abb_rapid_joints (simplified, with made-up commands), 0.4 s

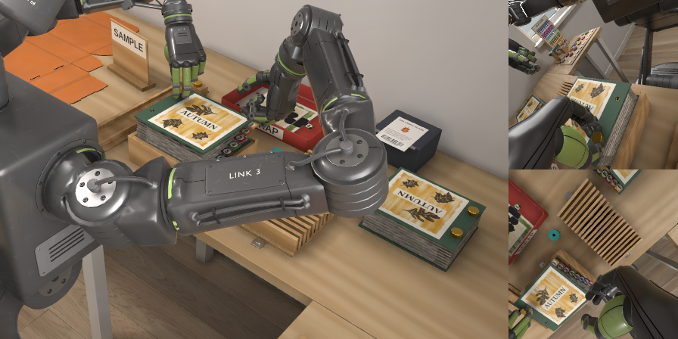R joints 118 57 -100 102 127 -82 133, 434 -157 1021, -6 89 -46, 3 -46 -89, 21, tips 15 29 124, 24 64 125, 6 65 125, -10 40 66, -21 39 60. L joints 91 23 -82 63 124 -93 -82, 506 75 914, 0 -1 -100, 58 82 -1, 13, tips 16 -33 124, 24 -61 125, 6 -61 125, -10 -43 56, -22 -42 51. Torso joints 305. Base. Camera -381 -716 1632, 66 43 -62, 59 -80 7
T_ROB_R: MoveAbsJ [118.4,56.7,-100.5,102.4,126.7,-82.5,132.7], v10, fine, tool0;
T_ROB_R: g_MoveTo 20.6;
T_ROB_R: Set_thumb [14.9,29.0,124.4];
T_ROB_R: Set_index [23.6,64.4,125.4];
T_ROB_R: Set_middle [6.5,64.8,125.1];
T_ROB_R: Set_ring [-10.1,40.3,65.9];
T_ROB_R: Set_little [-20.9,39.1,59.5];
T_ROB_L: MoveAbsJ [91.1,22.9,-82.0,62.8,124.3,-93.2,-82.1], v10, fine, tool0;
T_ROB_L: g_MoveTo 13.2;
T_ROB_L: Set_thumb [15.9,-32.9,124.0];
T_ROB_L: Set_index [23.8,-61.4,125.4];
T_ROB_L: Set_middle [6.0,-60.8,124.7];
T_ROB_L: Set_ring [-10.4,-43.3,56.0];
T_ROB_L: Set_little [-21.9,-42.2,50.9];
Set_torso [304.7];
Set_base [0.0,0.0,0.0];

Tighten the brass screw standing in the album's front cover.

T_ROB_R: MoveAbsJ [118.3,56.9,-100.6,102.6,126.6,-82.3,132.6], v10, fine, tool0;
T_ROB_R: g_MoveTo 20.5;
T_ROB_R: Set_thumb [14.9,28.8,124.3];
T_ROB_R: Set_index [23.9,63.9,124.8];
T_ROB_R: Set_middle [6.5,64.7,125.1];
T_ROB_R: Set_ring [-10.1,40.2,65.2];
T_ROB_R: Set_little [-20.6,39.1,59.7];
T_ROB_L: MoveAbsJ [91.6,20.2,-82.8,58.7,124.7,-97.6,-88.4], v50, fine, tool0;
T_ROB_L: g_MoveTo 0.1;
T_ROB_L: Set_thumb [15.7,-42.5,121.2];
T_ROB_L: Set_index [23.3,-55.5,123.3];
T_ROB_L: Set_middle [6.0,-55.5,122.5];
T_ROB_L: Set_ring [-9.7,-42.8,55.9];
T_ROB_L: Set_little [-21.1,-41.4,51.5];
Set_torso [306.2];
Set_base [0.2,0.0,0.0];
